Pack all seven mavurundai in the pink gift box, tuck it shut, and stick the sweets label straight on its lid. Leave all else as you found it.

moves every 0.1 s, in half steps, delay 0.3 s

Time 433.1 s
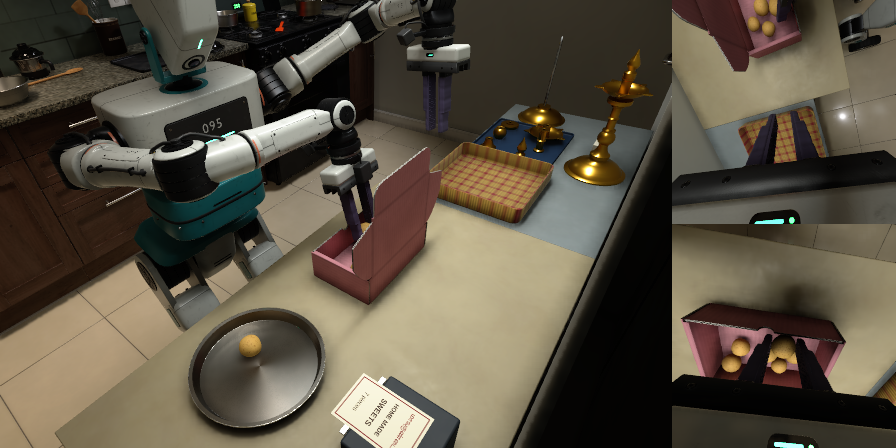C537 R511646425520597484563500577040e438580390 L553600464506599486435515575023e520557539

hold
hold
hold
hold
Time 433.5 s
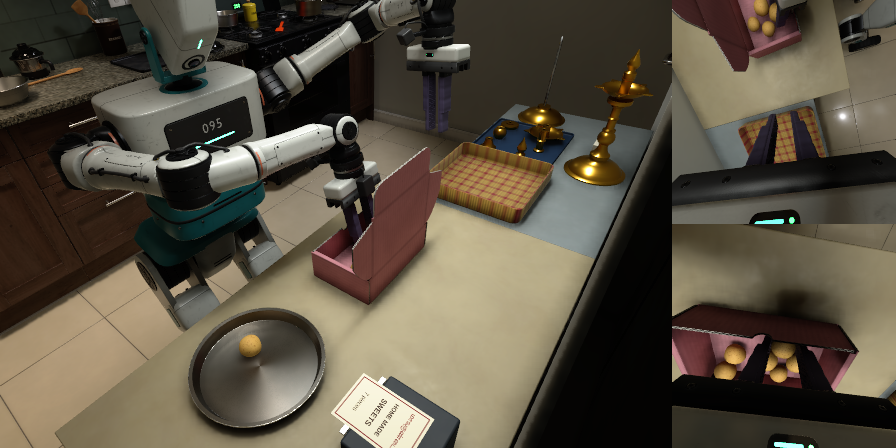C537 R512649424520597484563500577040e438581390 L553600464506599486435515575023e520557539

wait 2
R492456507
R480416510
R463416494
R451440468499502502500
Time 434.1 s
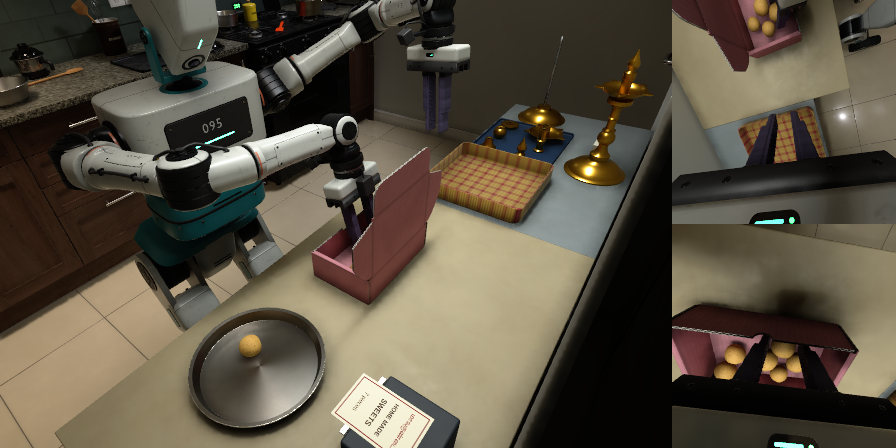C537 R511645425520597484563499577048e438579390 L553600464506599486435515575023e520557539

R442468440499506502500
R435490426500508500500
R432500418500506500500
R430502417501506503500
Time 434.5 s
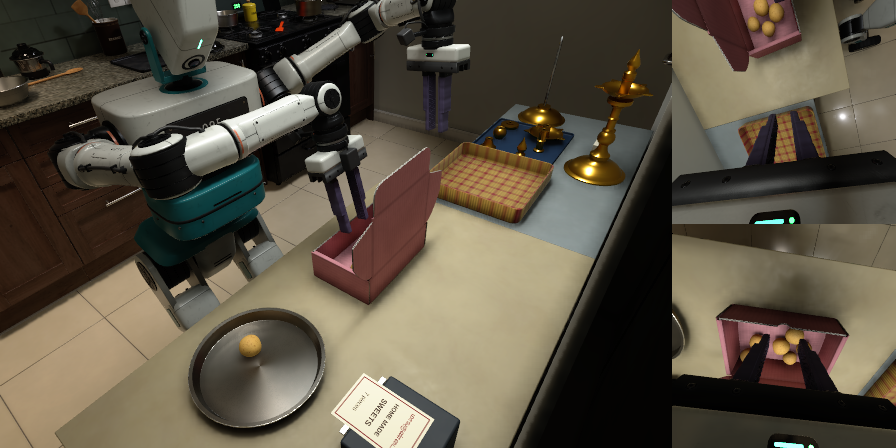C537 R501631418520596483565500576048e430572381 L553600464506599486435515575023e520557539

R430504417500506504500
R432502418499506502500
R432502418499508502500
R432502418501508503500
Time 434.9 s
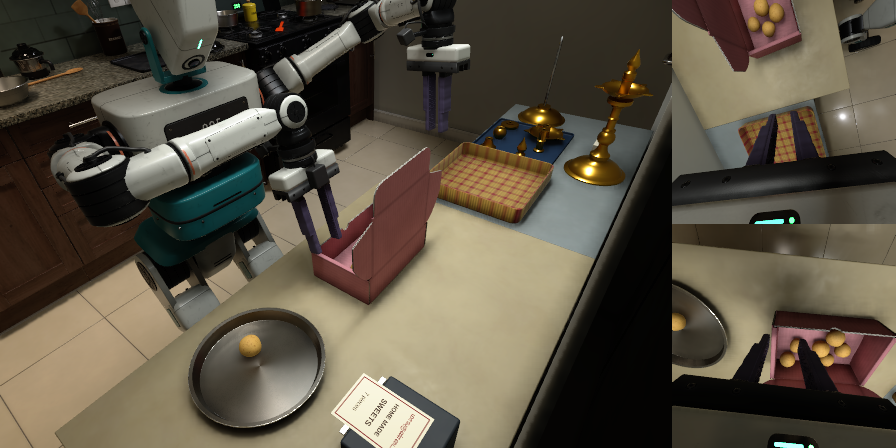C537 R486631400520596482568499573048e414572366 L553600464506599486435515575023e520557539

R432502418501506503500
R432502418499506502500
R434502419499506502500e412508477
R436504420499506502500e413506484
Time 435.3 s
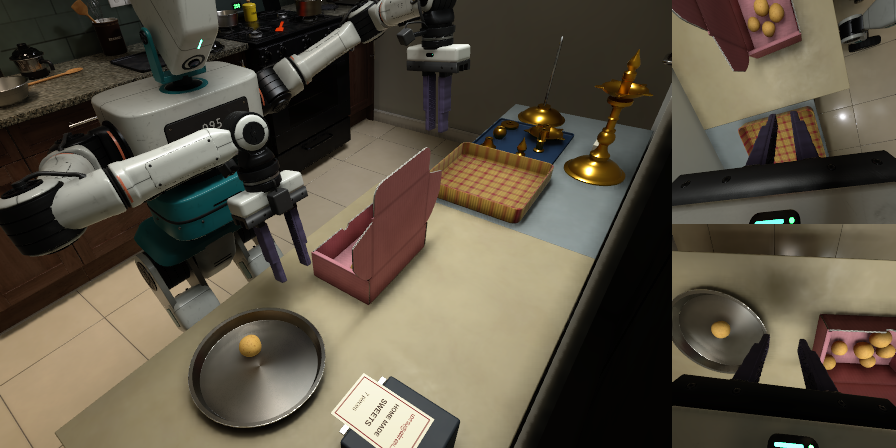C537 R471631382519597482572499570048e394575356 L553600464506599486435515575023e520557539

R448522427499506502500
R462538439500506500500
R479530464
R494510489
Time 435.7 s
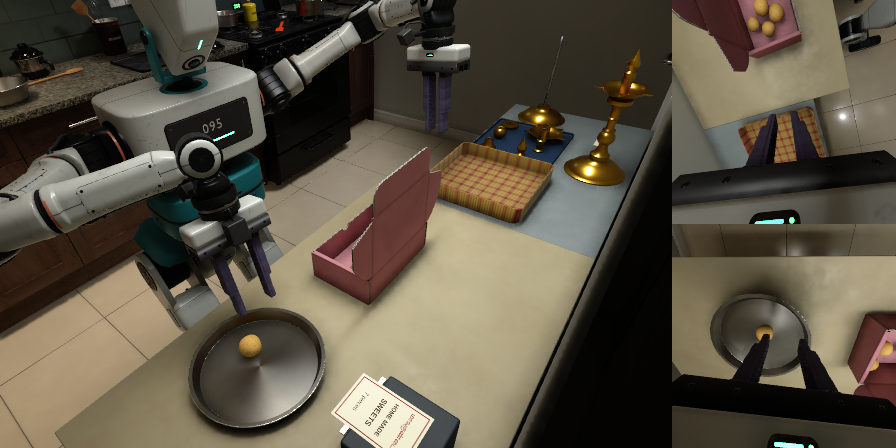C537 R457633365518597481575500566048e375578352 L553600464506599486435515575023e520557539

R500500500
hold
R501504498
R505528494
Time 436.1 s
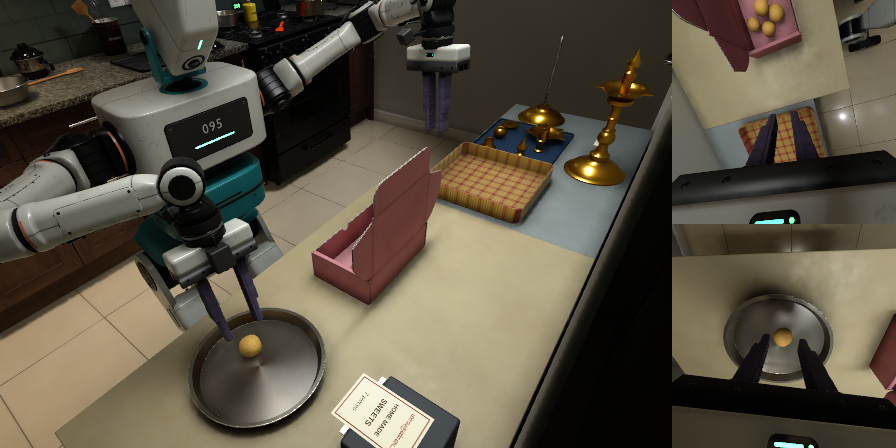C537 R454637360517597481576499565048e371580351 L553600464506599486435515575023e520557539

R509554486
R509552486
R506538492500500500497
R503520497
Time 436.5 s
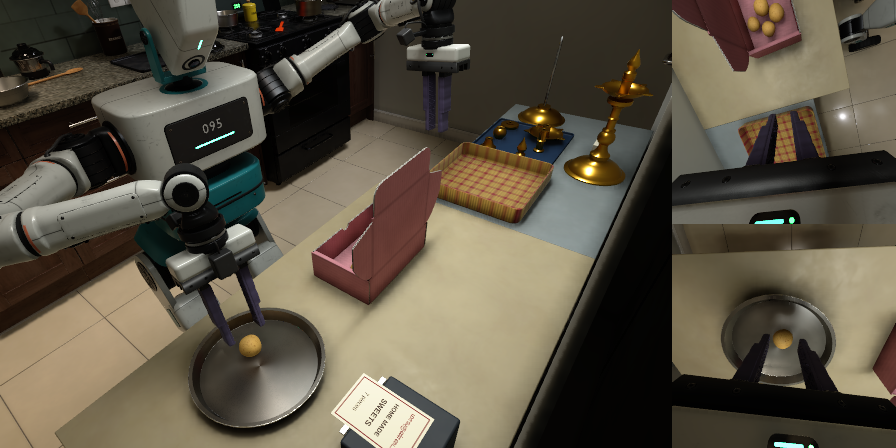C537 R455643359517597481576500565048e372583351 L553600464506599486435515575023e520557539

R501508498
R500502500498500499497
R500500500
R500500500500500500497
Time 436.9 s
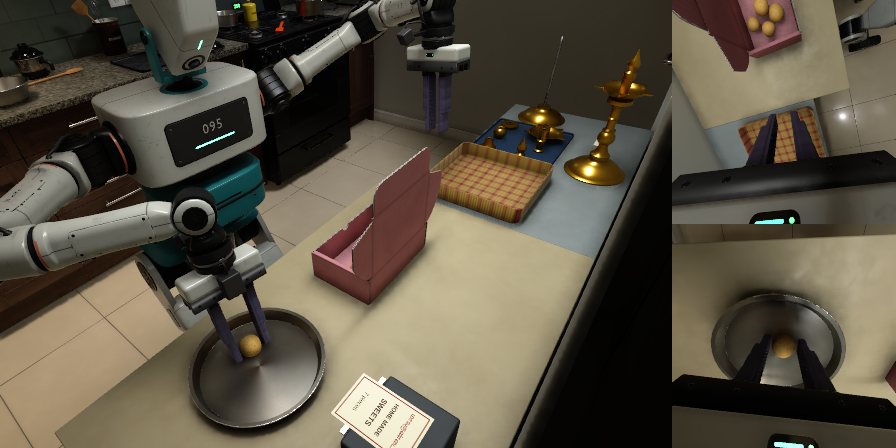C537 R456649357517597481576500565045e372585351 L553600464506599486435515575023e520557539

hold
R500500500500500500497
hold
R500500500500500500497
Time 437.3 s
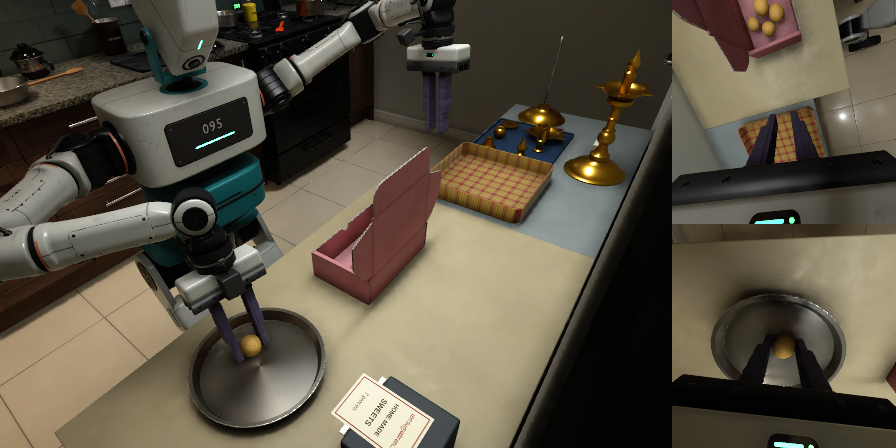C537 R456649357517597480576500565039e372585351 L553600464506599486435515575023e520557539

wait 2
R493454510500500500497
R490412522
R505410542500498500500
R529434562500496500500e549458509
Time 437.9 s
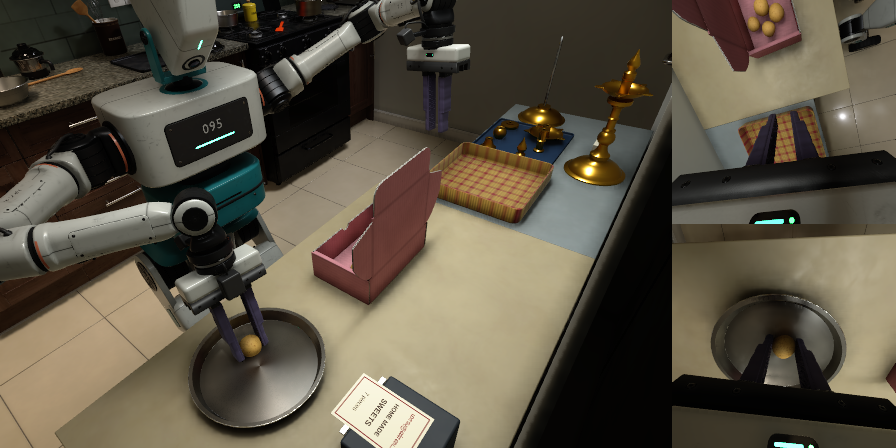C537 R456645358517597480576500565037e372584351 L553600464506599486435515575023e520557539

R550462574499494502500
R562486581501492503500
R567498584502492501500
R570502583501492498500
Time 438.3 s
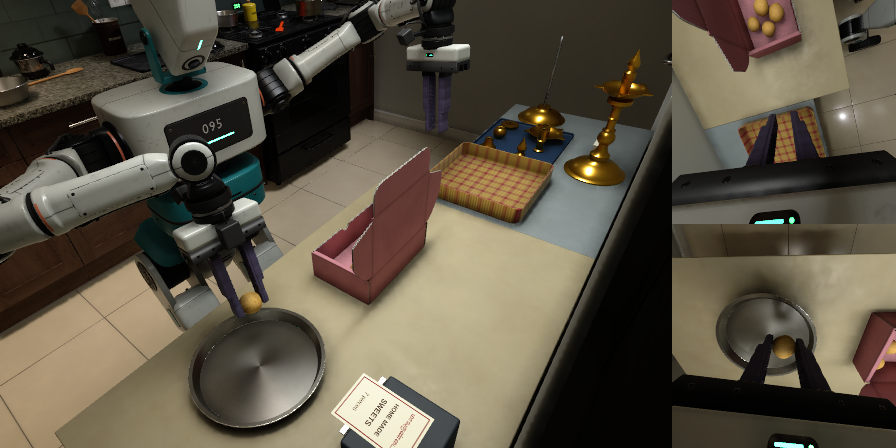C537 R461630371518596480574500567037e381575353 L553600464506599486435515575023e520557539

R570502583501492498500
R568500582500492500500
R568500582500492500500
R568500582501492498500
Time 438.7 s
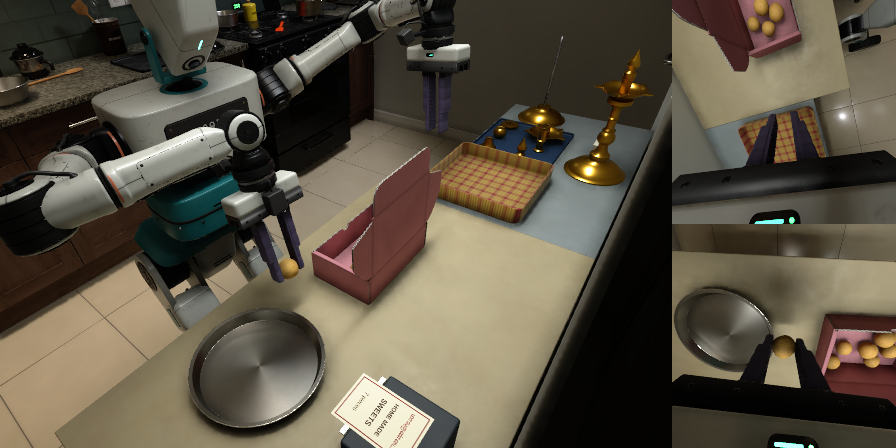C537 R476630389518597482570500572037e402573359 L553600464506599486435515575023e520557539

R568502582501492498500
R568506578501492498500
R554532554
R540560523499496497500
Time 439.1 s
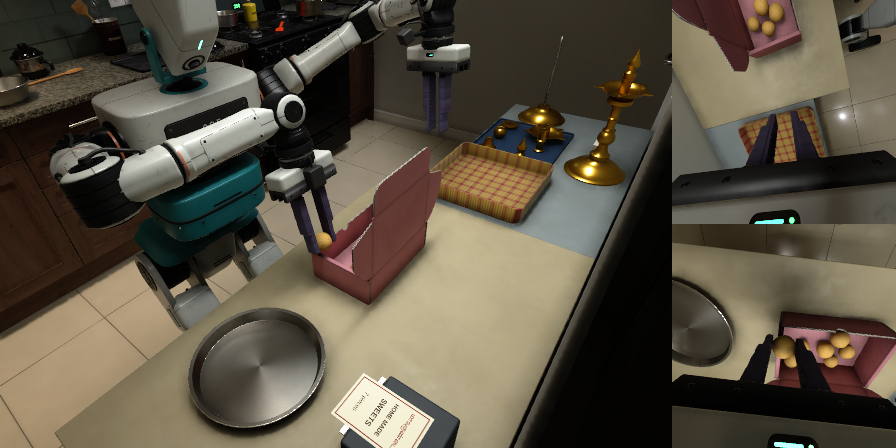C537 R492630407519597483565501576037e421572372 L553600464506599486435515575023e520557539

R529578500
R520578490
R511552490501500498500
R505524494501500498508
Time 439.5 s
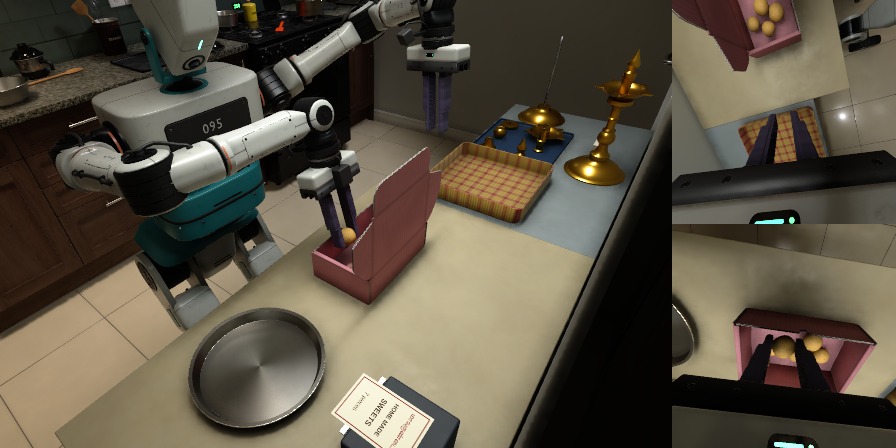C537 R501642414519597483563501577037e430578379 L553600464506599486435515575023e520557539

hold
hold
hold
hold
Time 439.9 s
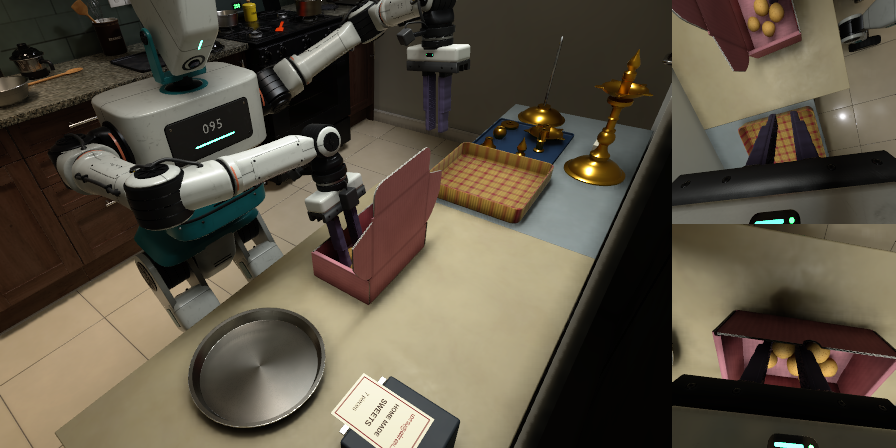C537 R503649413520597483563500578045e430582378 L553600464506599486435515575023e520557539

hold
R490456507 L500504491502498501500
R481412513502502501477 L500508485
R475410502506510501500 L499508482502496501500
R474430486510520502500 L500508480504496502500
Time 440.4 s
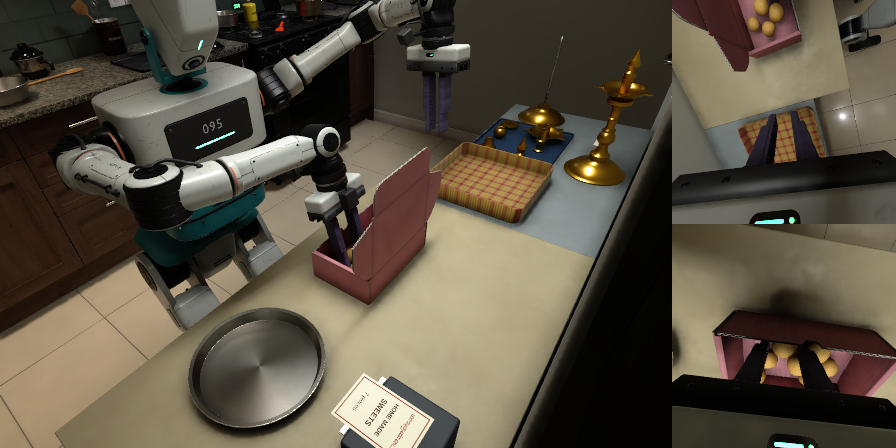C537 R502645414520597484563500578045e429580378 L553600464506599486435514575023e520557538

R476456471512528503500 L501510478504496502500
R477476463514532502500 L500510480502496501500
R481482460517534501500 L501508483502496501500
R479484459518534504500 L499508482502496501500
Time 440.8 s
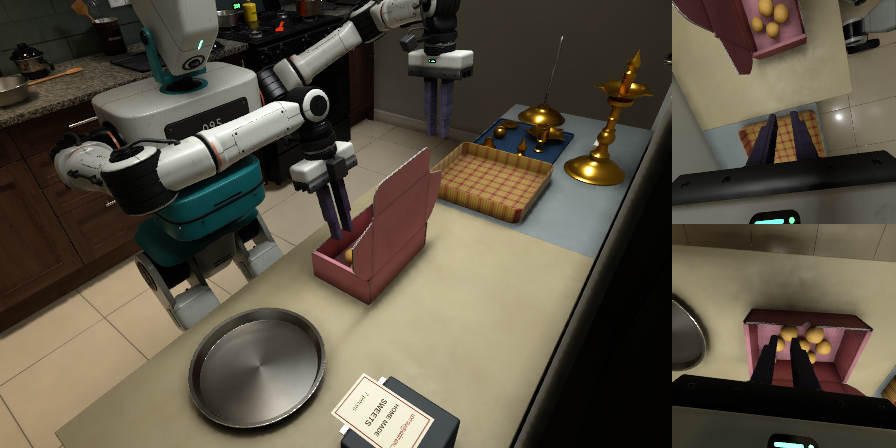C537 R497629411518598487573496568022e425572375 L553602459505599489433512573023e521555533

R479486459516532503500e468496474 L500510480502498501500
R481486460517532501500 L500508480504498502500
R481484460517532501500 L499508482504496502500
R481484460516532503500 L499508482502496501500
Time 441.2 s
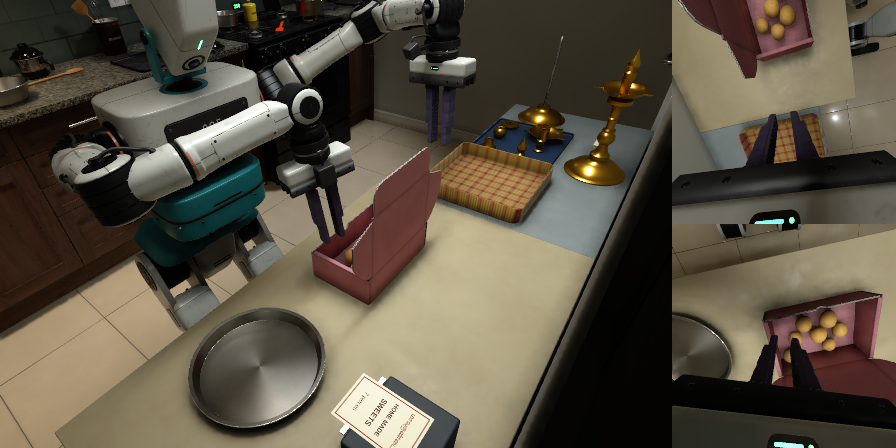C537 R492626402514599496588489546022e418572369 L553605455505599491431510572023e521555529

R484484462516534503500 L502508481502496501500
R486486463514534502500 L502508481501496503500
R491490463514532502500 L499510482502496501500
R495492463517532501500 L499510482504496502500
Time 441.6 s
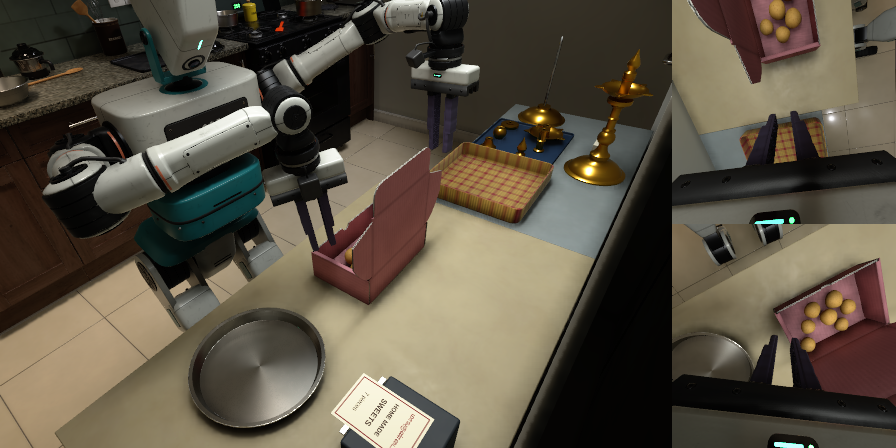C537 R488622394513599506597486520022e411573364 L553606451504600493429507570023e522554523

R502494463517534501500 L500508480
R508496464516534503500 L500508480502498501500
R511496466516532503500 L501508483502496501500
R514498465515532500500 L501508483504496502500
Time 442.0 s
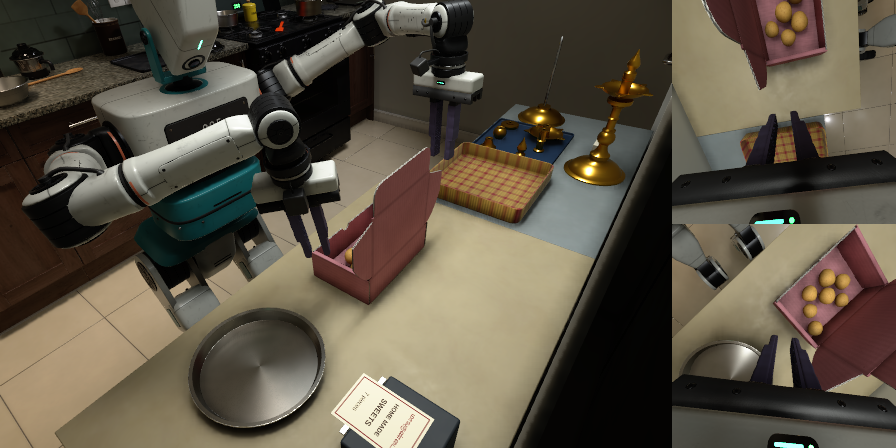C537 R487620385515598515599486493022e406575361 L553608447502600495427505568023e522554518

R517500464515532500500 L500508480504496502500
R519500465517532501500 L498510479502496501500
R521500468517532501500 L499508482502496501500
R525500470515534500500 L501508483502496501500
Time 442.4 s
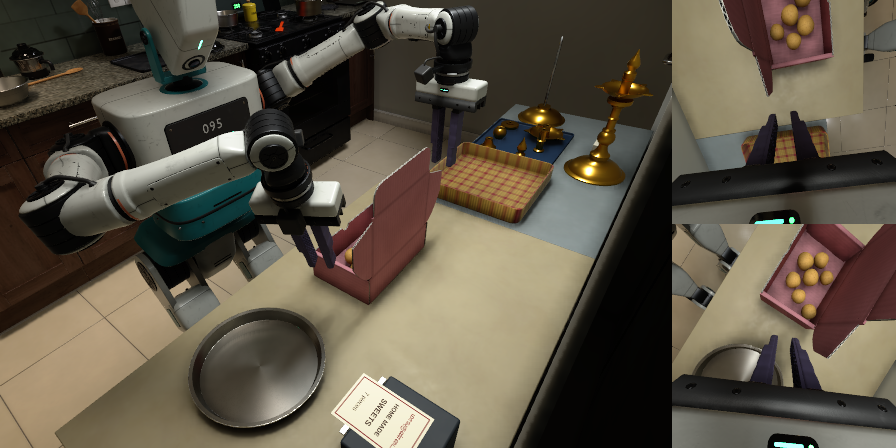C537 R490620377518596523594490467022e406577360 L553610443501600498425502566023e522554512

R530500474514534502500 L500508480502496501500
R530500478514530502500 L501508483502498501500
R521500488509518500500 L501506489
hold
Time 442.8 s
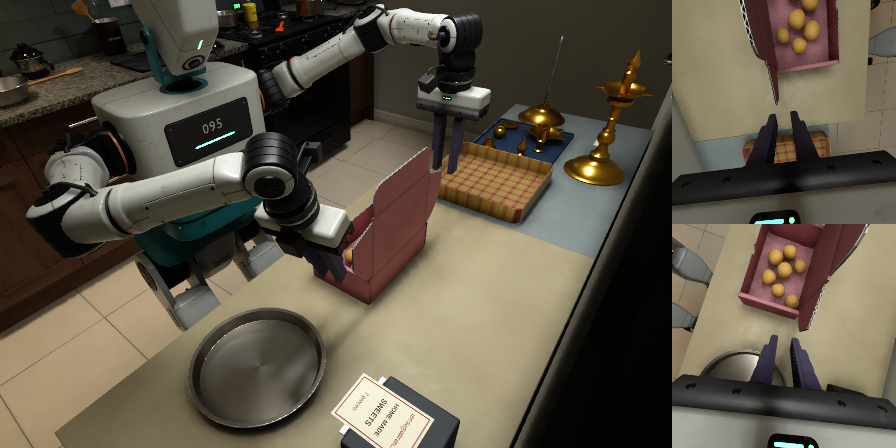C537 R495619371523592530582498443022e408578361 L553612439500600499423501563023e522555507

L500498500500500500500
hold
hold
R506500505499500502500 L490500493502492501500
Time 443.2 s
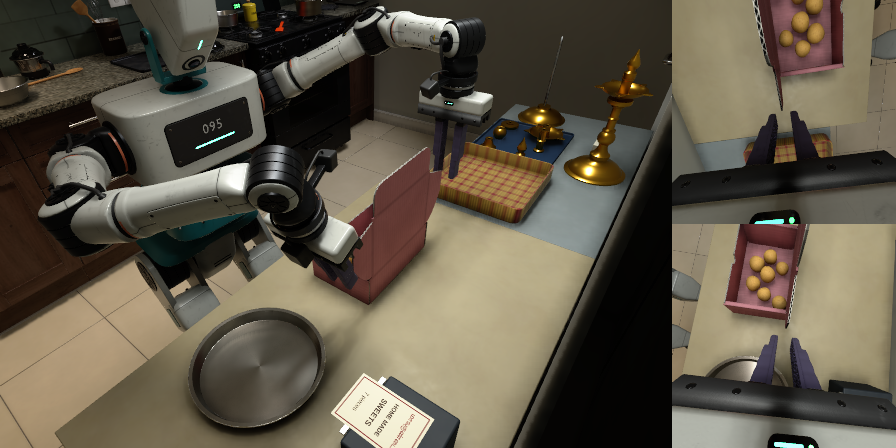C537 R498619369526591532578500437022e410578362 L553613437500600500423500563023e522555505

R512500512501498503500 L481500484501488503500
R516500518 L472500470501492503500e489490475
R517500521 L470500460
R515500520 L476500467
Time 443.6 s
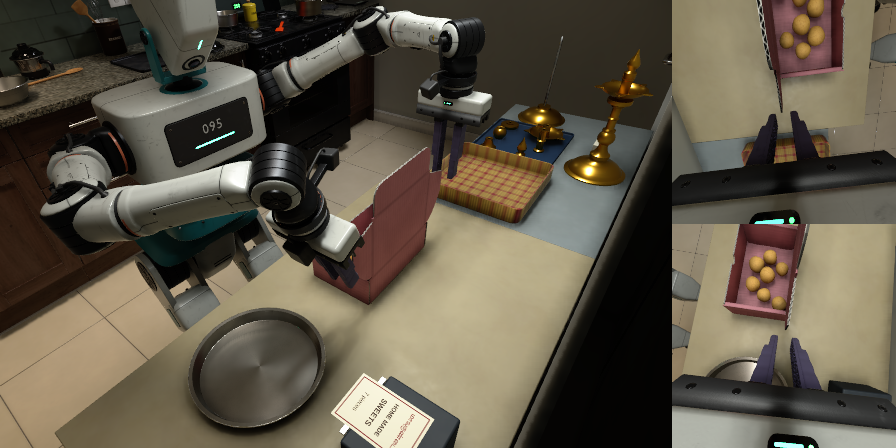C537 R499619370525591532578501438022e412578363 L551613436499600501420499559023e521555503

R512500517 L486502483
L494500493
hold
R501500498
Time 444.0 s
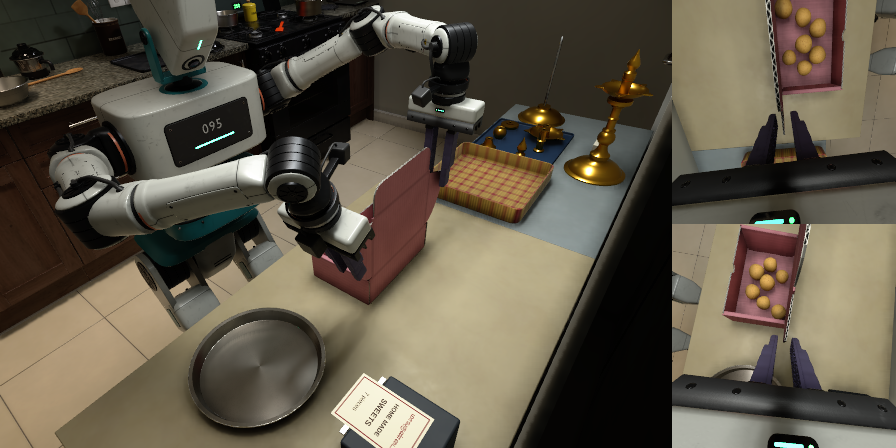C537 R503619375524591532578501438022e415578365 L546613429498600501419498558023e520554498

R500500500500500500478 L500500500500500500477
hold
R500500500
hold
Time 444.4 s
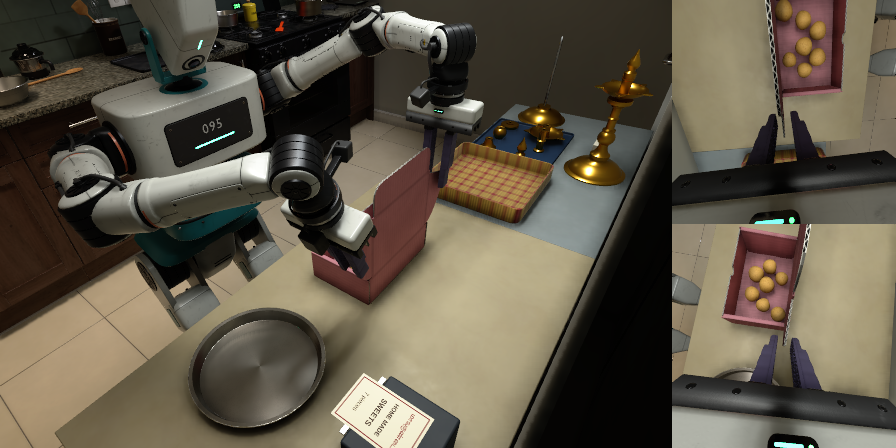C537 R503619375524591532578501438022e415578366 L546613429498600501419498558023e519554498

hold
hold
hold
hold
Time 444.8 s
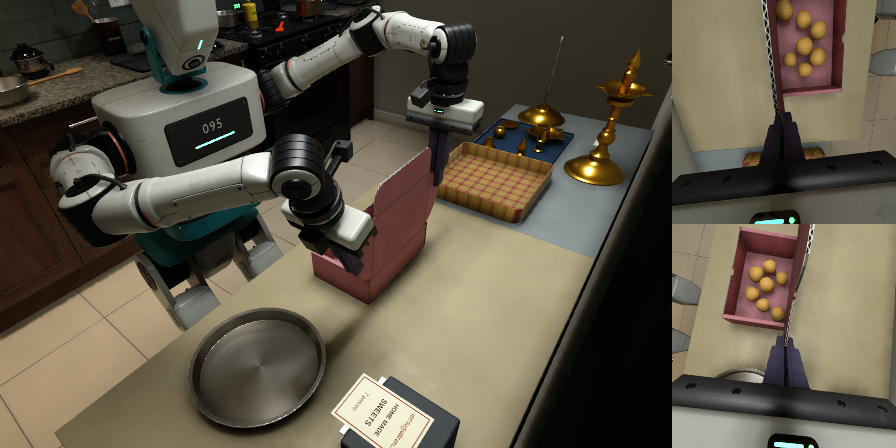C537 R503619375524591532578501438002e415578366 L546613429498600501419498558002e519554498

R494500504499516497500 L495500502499484497500
R488502512497532497500 L489500506497470497500
R484502515496536494500 L488500508495464496500
R486502516498536495500 L488500508497464497500
R488502516500536496500 L486500507496464498500
R490502517498536495500 L486502507496464498500
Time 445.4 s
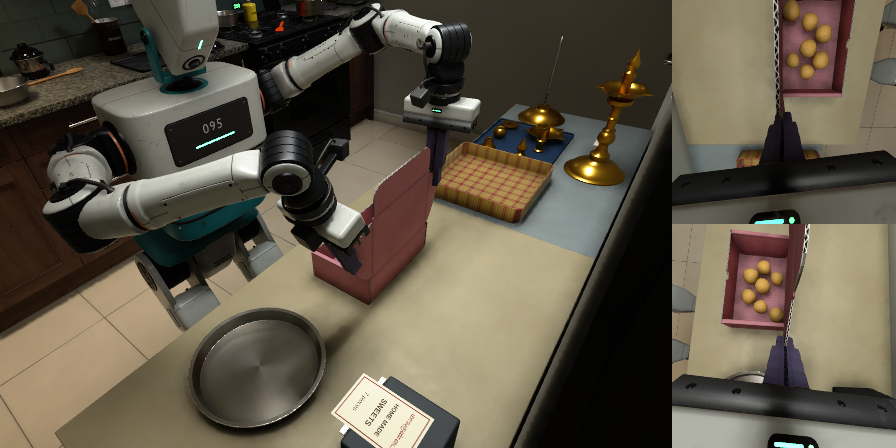C537 R501619376531591526567498426002e406578360 L545613430501600499411501546002e520552502

R490502517498536495500 L487502505496464498500
R492504518500536496500e478486494 L487502505496464498500
R493504519501536494500e484484497 L487502505495464497500
R493504519499536493500e487484499 L486502502495464497500
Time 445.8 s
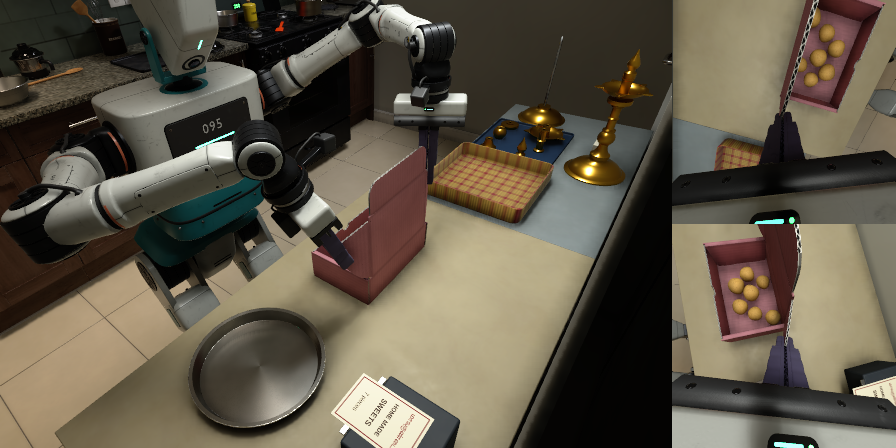C537 R498620380541590514543494410002e398577357 L542613431505600496402505520002e519550507

R495504520501536494500 L486502502494464499500
R496504518501536494500 L487502500494464499500e489484510
R498504519501536494500 L487502500494464499500e490486508
R498506519502538492500 L487502500494464499500e499498511
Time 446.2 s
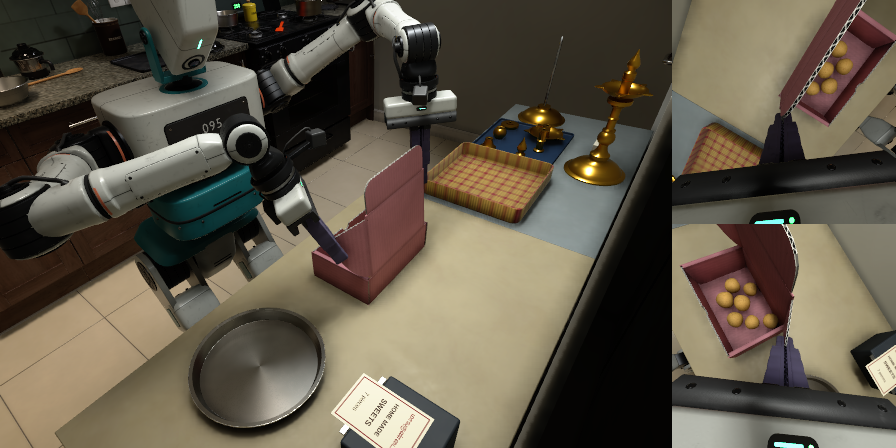C537 R497620384548588500516492402002e395573357 L539613432508599493401508492002e518547511

R500506520502538492500 L487502499494464499500e504506511
R501506518502536492500 L487502499493466501500
R502506519502534492500 L487504499493466501500
R503506517502536492500 L487502499493464501500
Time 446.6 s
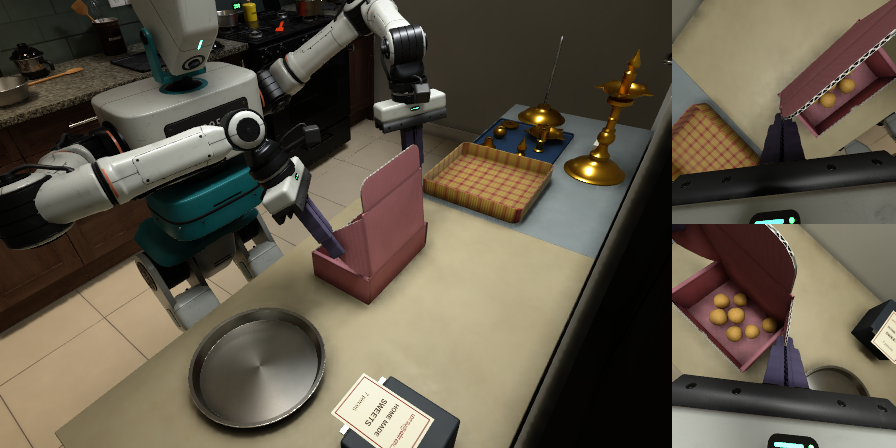C537 R496621388551585486486492401002e398570359 L536614432512599490407508465002e517546513

R505506518503536493500 L488502497491464500500
R505506518502536490500 L488504497491466500500
R503508517500534487500 L486506498486468496500e501502516
R501512516495530482500 L484508501484470492500e504506524
